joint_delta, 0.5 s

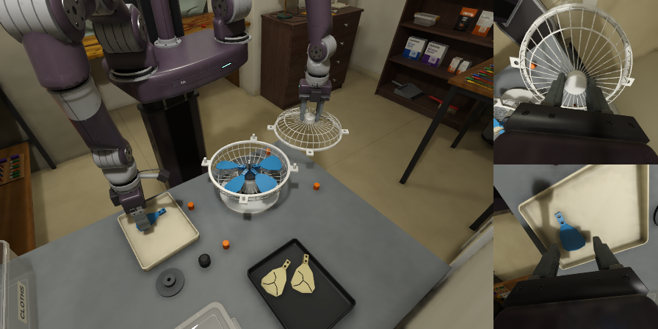R joints 41 48 32 108 1 -8 68, 266 -371 50, -1 0 -100, 94 -35 -1, 64. L joints 6 24 43 96 1 17 -59, 393 221 147, -1 0 -100, 79 61 -1, 41. Torso joints 824. Base. Camera 783 -473 632, -52 52 -68, 71 70 -2

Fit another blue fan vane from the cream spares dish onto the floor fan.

R508546509464501482500500 L500499500500500500500490 B500500500
